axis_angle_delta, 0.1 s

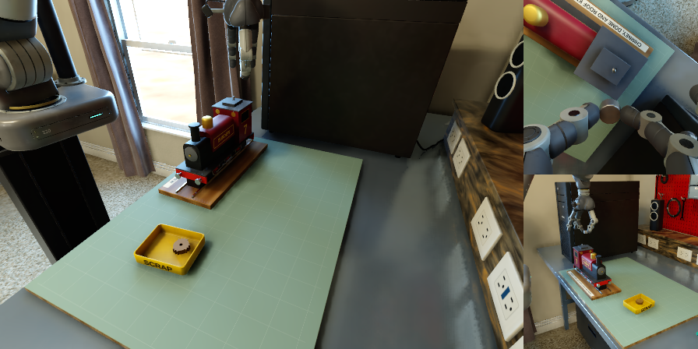R 473 374 279, 0 0 -100, -64 77 0, 21, tips 0 -24 175, 30 94 176, 0 20 178, -30 94 176. Base. Camera 938 -273 456, -44 71 -55, 84 54 2

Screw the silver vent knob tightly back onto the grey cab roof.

position: -1.2 -0.7 1.0; rotation: 0.00 0.00 1.00 23.5; gripper: 0.5; thumb: 0.0 0.6 -0.2; index: 0.0 0.0 0.0; middle: 0.0 -0.9 -0.3; ring: 0.0 0.0 0.0
base: 0.0 0.0 0.0
